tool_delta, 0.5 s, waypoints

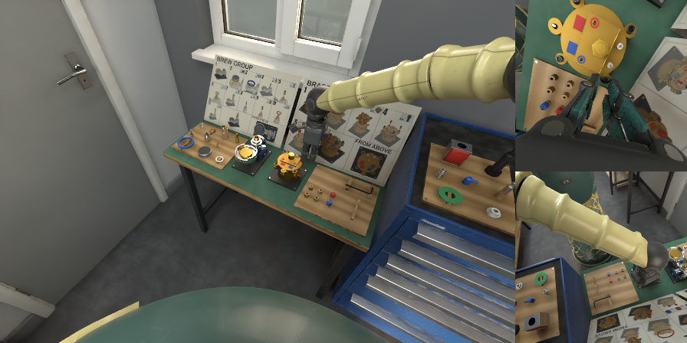R 189 632 649, 0 100 0, 37 0 93, 17. Camera 1472, 0 74 67, 100 0 0

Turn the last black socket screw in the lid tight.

R507517499500500399497
